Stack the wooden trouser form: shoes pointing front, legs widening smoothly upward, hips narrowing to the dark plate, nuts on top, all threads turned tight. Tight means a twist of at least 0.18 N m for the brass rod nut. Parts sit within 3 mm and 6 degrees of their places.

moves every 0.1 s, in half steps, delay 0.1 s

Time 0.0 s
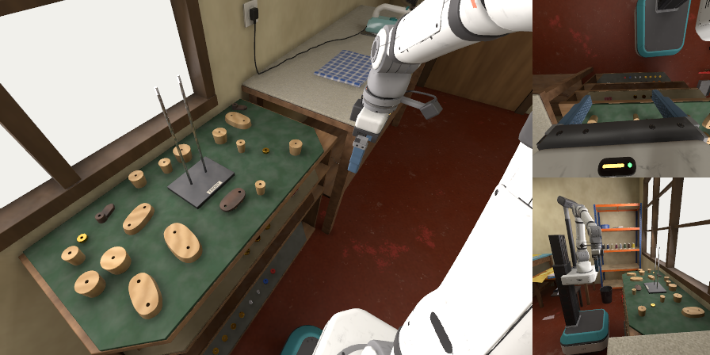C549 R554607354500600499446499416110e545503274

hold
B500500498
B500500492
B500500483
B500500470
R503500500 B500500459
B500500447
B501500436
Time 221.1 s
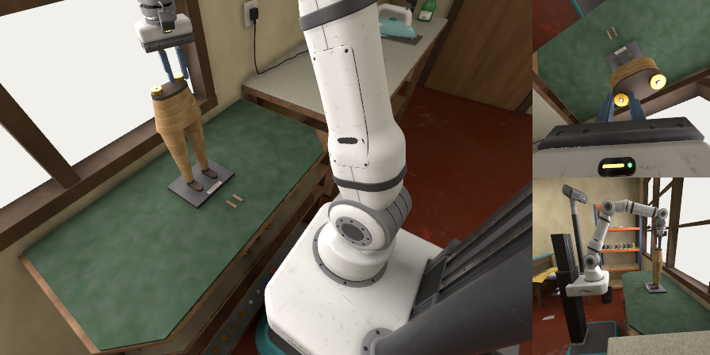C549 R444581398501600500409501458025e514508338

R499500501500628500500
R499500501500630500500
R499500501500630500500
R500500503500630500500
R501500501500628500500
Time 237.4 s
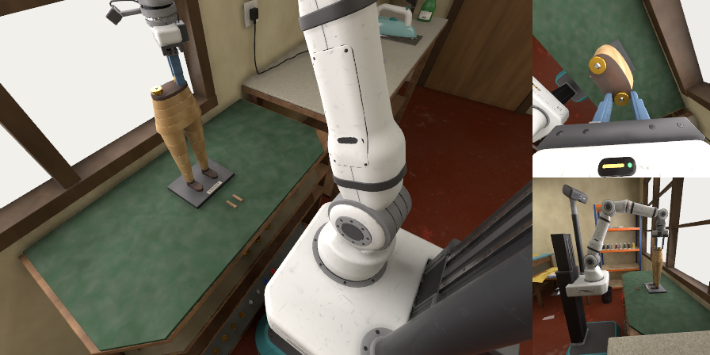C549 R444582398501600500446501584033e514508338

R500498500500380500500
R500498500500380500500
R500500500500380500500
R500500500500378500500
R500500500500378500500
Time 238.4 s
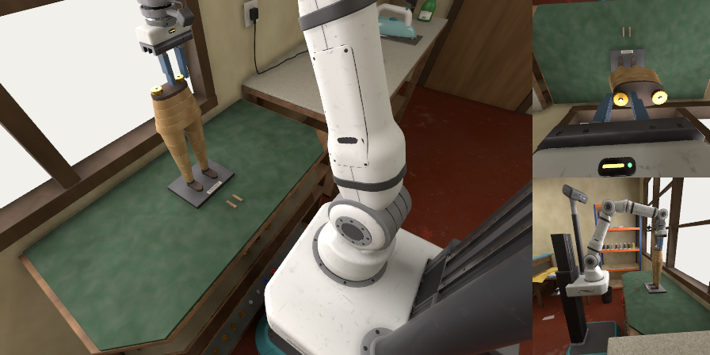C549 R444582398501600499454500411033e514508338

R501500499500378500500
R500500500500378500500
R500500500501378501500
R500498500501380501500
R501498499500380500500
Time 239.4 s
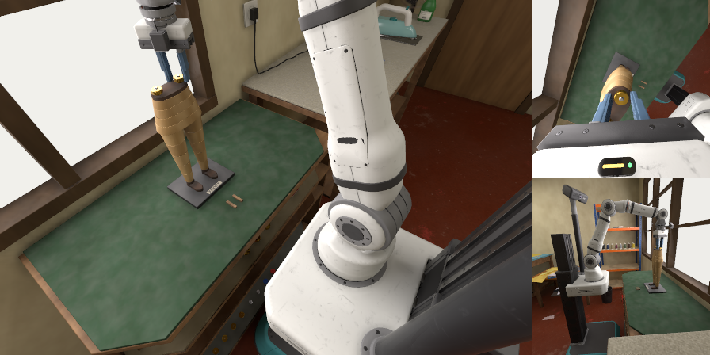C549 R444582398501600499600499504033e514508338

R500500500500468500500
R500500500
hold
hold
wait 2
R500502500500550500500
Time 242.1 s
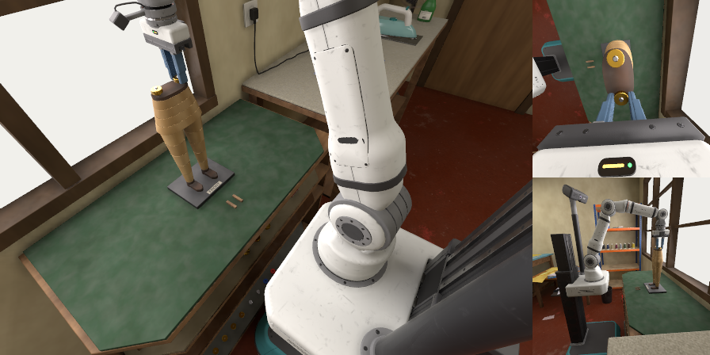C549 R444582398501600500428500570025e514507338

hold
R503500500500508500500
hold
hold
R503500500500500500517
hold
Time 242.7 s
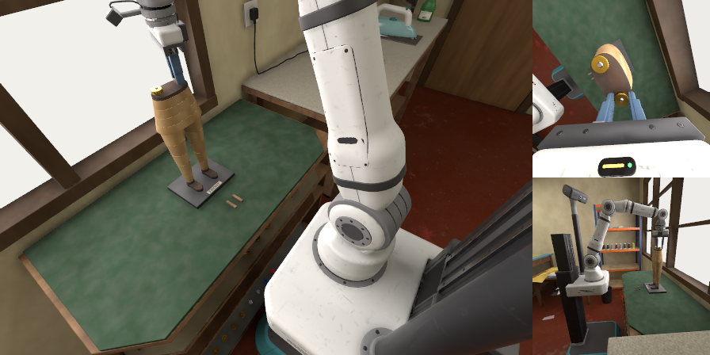C549 R444582398501600500448500585025e514507338

hold
hold
hold
hold
R499484499500496500500
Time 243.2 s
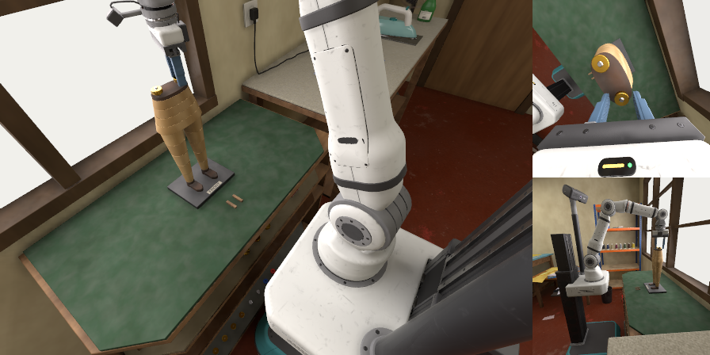C549 R444582398501600500448500585042e514507338

R496454496500490500500
R491444489500476500500
R487458479500456500500
R482482472500442500500
R478494471500436500500
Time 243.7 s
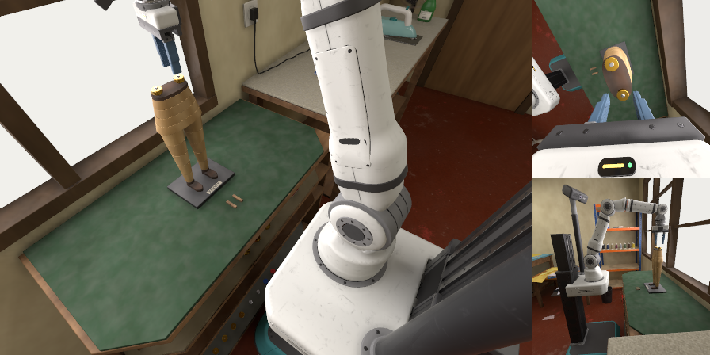C549 R442573395501600500431500572042e514507337

R479498472500436500500
R479500472500436500500
R481500471500436500500
R481500471500438500500
R481500474500442500500
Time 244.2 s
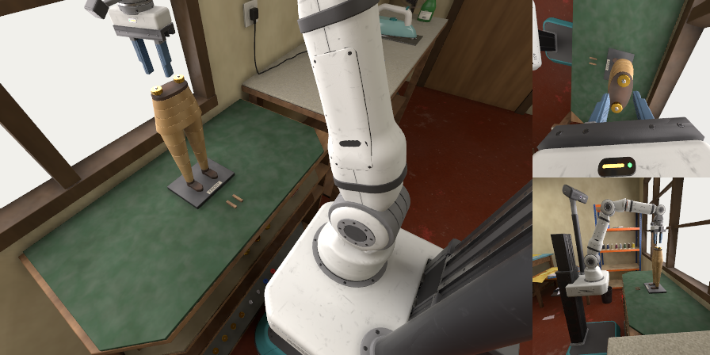C549 R437573388500600500403500524042e513507334

R484500479499452499500
R490500485499468499500
R496498493500484500500
hold
hold
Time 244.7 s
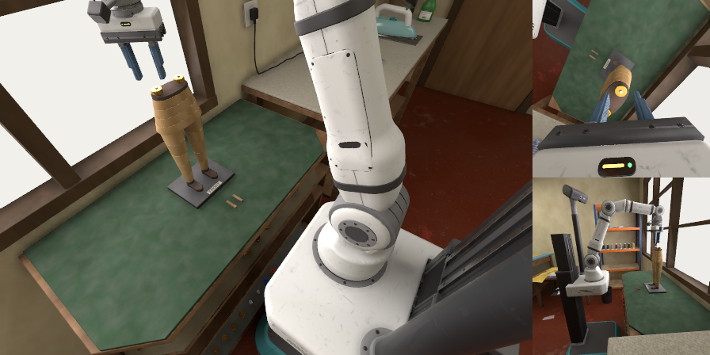C549 R434573384501600500400501494042e512507333

hold
hold
hold
R500502500
hold
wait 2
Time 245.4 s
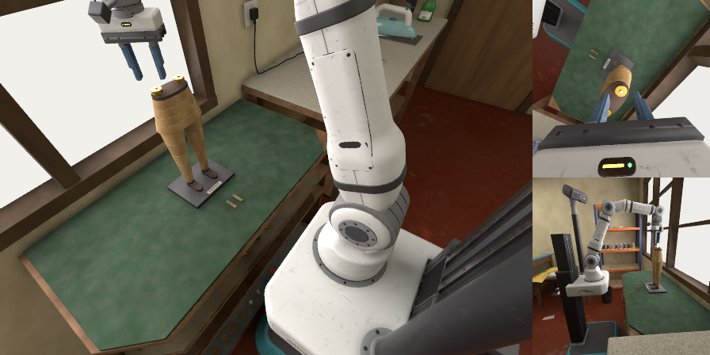C549 R434573384501600500400501495042e512507333

R501518501
R501536501
R501548501
R500542500
R500526500
hold
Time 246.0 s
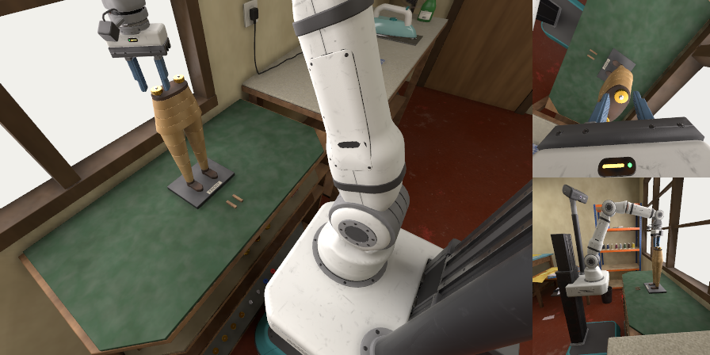C549 R434581384501600500400501495042e511507334

hold
R501500499500500500472
hold
hold
hold
hold
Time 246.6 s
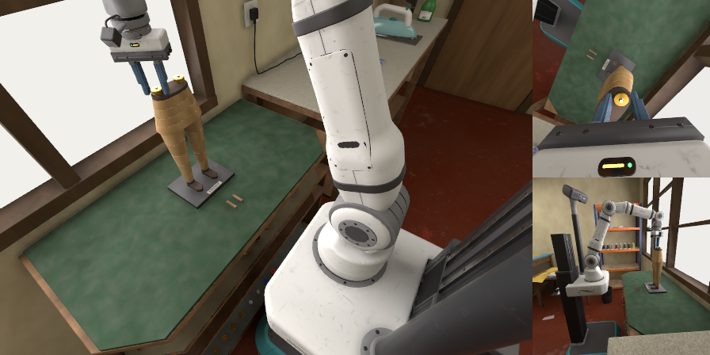C549 R434582384501600500400501495029e511507334

hold
hold
hold
R500498500500544500500
R500498500500586500500
R500498500500610500500
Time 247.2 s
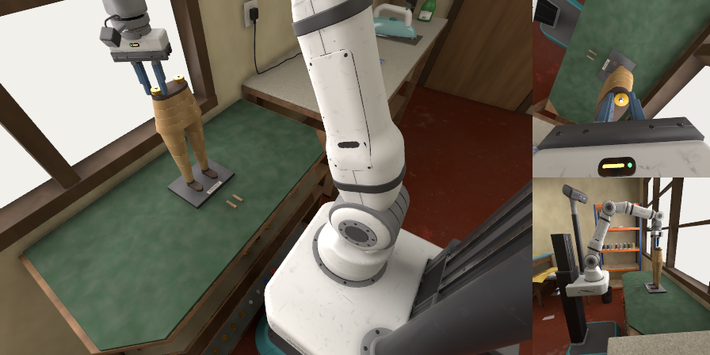C549 R434582384501600500400501503025e511507334

R500498500500604500500
R500498500499570501500
R500500500499530501500
R500500500500508500500
hold
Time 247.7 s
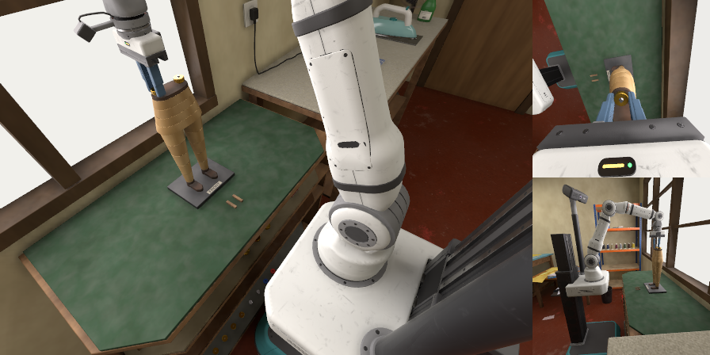C549 R434582384500600499424501565025e511507334

hold
hold
R500500500500512500500
R500500500500522500500
R500500500500530500500
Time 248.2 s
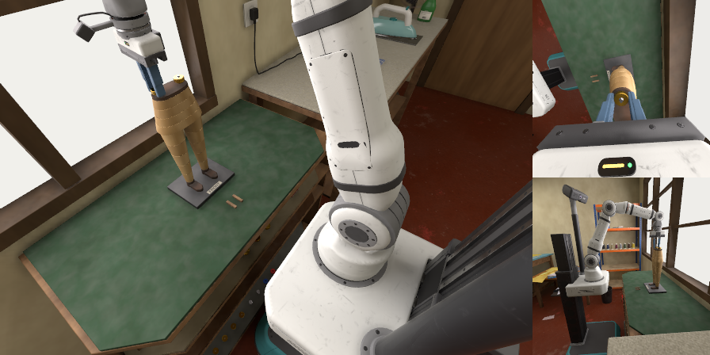C549 R434582384501600500427501569025e511508334

R500500500500528500500
R500500500500522500500
R500500500500516500500
R500500500500512500500
R500500500500510500500
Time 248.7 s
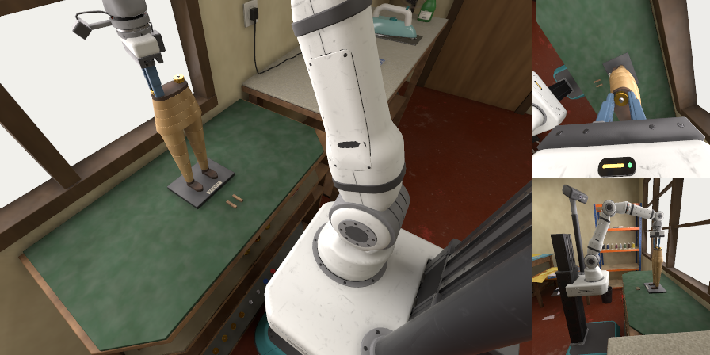C549 R434582384501600500441501581024e511508334

R500500500500510500500
R500500500500500500500
R500500500500496500500
hold
hold
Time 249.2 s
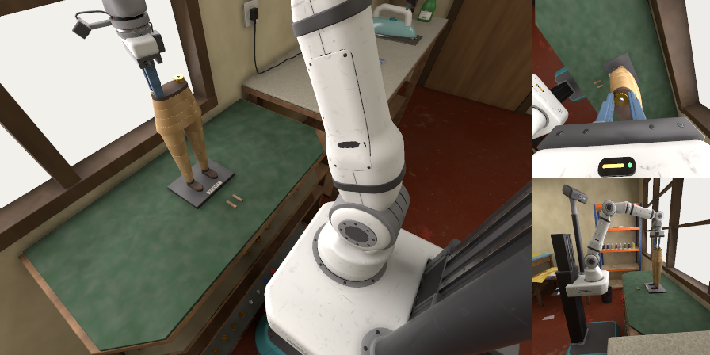C549 R434582384501600500443501582024e511508334

hold
R500500500500508500500
R500500500500518500500
R500500500500526500500
R500500500500526500500
R500500500500520500500
R500500500500514500500
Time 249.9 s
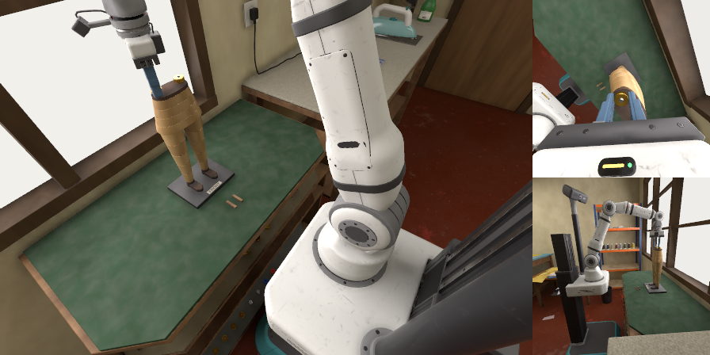C549 R434582384501600500455501589025e511508334

R500500500500510500500
R500500500500510500500
R500500500500510500500
R500500500500510500500
R500500500500516500500
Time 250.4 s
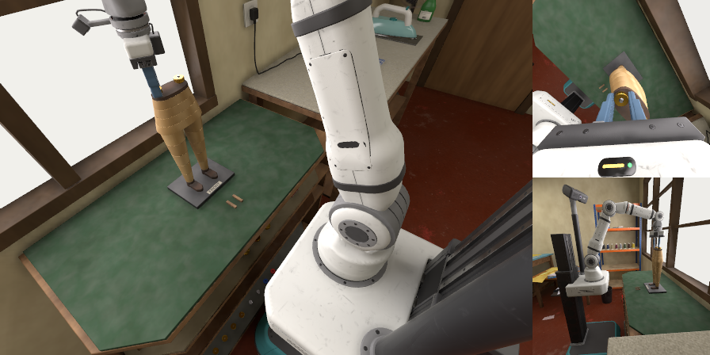C549 R434582384501600500463501593025e511508334

R501500501500522500500
R501500501500526500500
R500500500500526500500
R500500500500520500500
R500500500500514500500
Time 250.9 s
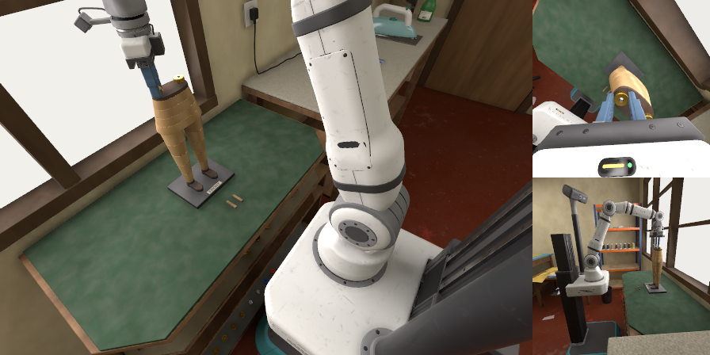C549 R434582384501600500480501598025e511508334

R500500500500510500500
R500500500500510500500
R500500500500510500500
R500500500500510500500
R500500500500516500500
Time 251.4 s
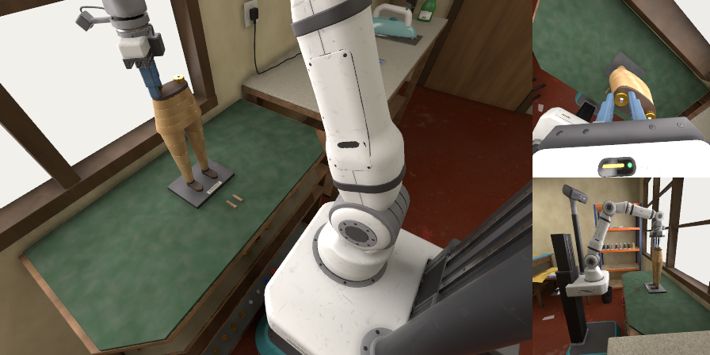C549 R434582384501600500489501599025e511508334

R500500500500522500500
R500500500500526500500
R500500500500526500500
R500500500500526500500
R500500500500526500500
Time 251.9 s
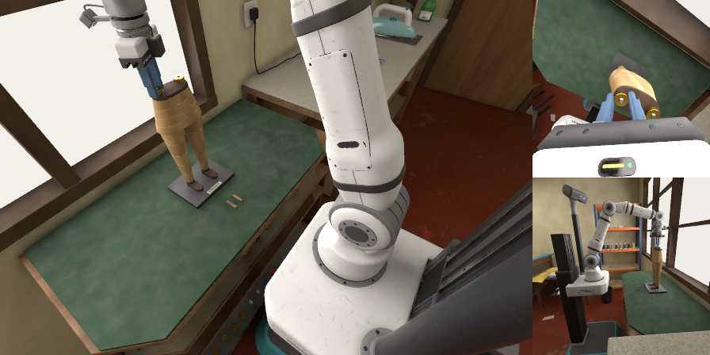C549 R434582384501600500506500600025e511508334

R500500500500526500500
R500500500500524500500
R500500500500520500500
R500498500500514500500
R501498499500510500500
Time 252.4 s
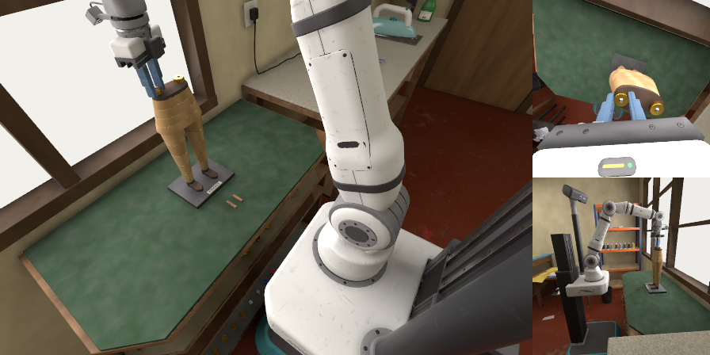C549 R434582384501600500526500597025e510508334

R501498499500510500500
R501498499500510500500
R500498500500508500500
hold
hold
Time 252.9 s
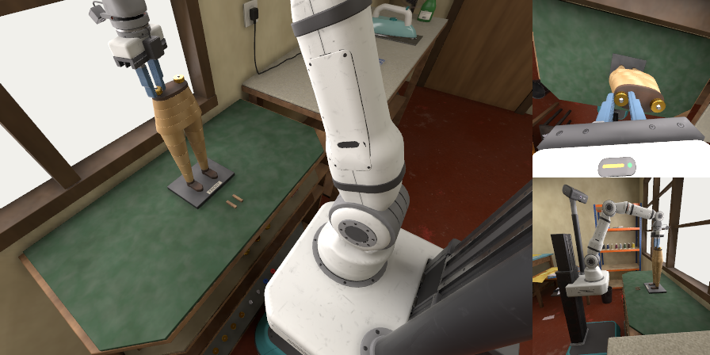C549 R434582384501600500533500594024e511508334

R500500500500502500500
hold
R500500500500502500517
hold
hold
hold
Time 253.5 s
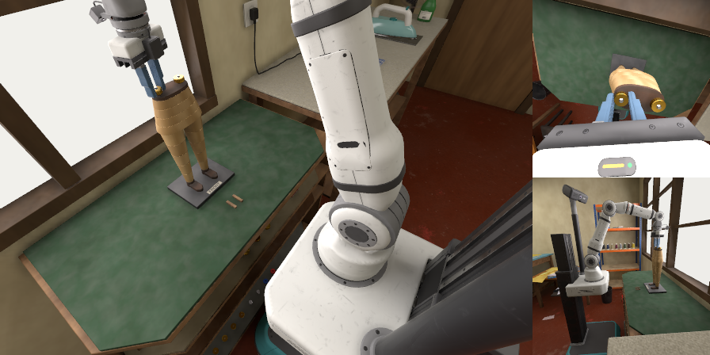C549 R434582384501600500534500594029e510508334

hold
hold
R501482501500496500500
R503452503500488500500
R507442507500472500500
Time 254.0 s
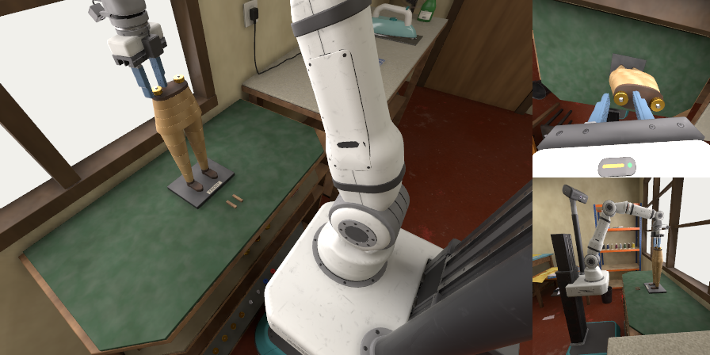C549 R434580384501600500533500594041e511508334

R510458512500452500500
R512482517500438500500
R512494517500434500500
R513498515500432500500
R513500518500432500500
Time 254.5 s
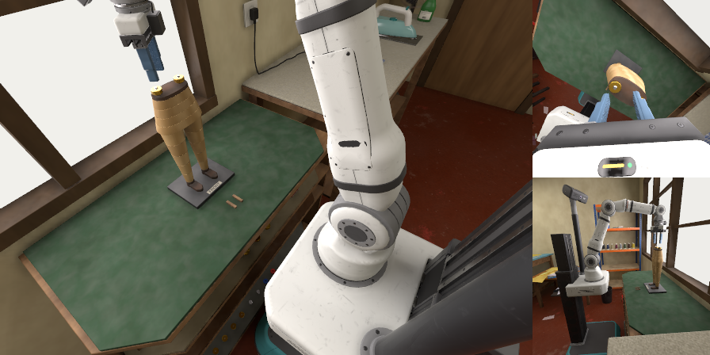C549 R437573388501600500488500599041e512507334

R512500519500432500500
R513500518500434500500
R513500515500432500500
R513500518500432500500
R512500517500432500500
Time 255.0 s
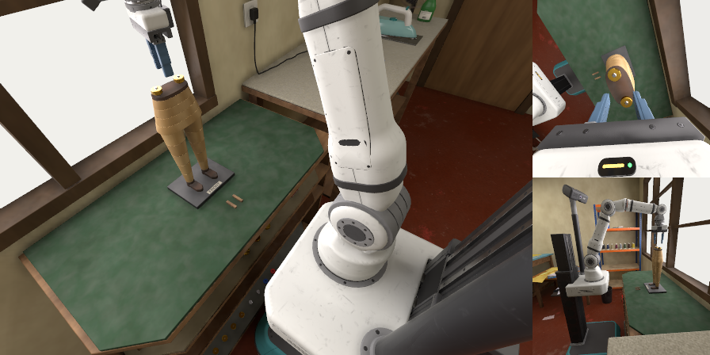C549 R440573392501600500435501576041e513507336

R512500517500434500500
R512500517500434500500
R513498518500432500500
R512500517500438500500
R510500512500448500500
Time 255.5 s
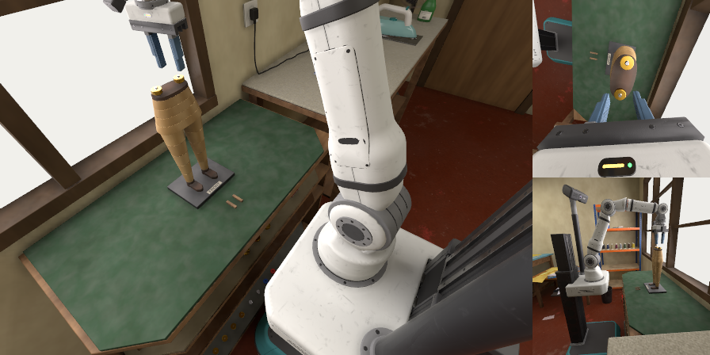C549 R443573396501600499404501528041e514507337

R507500510500464500500
hold
hold
hold
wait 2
R501518499
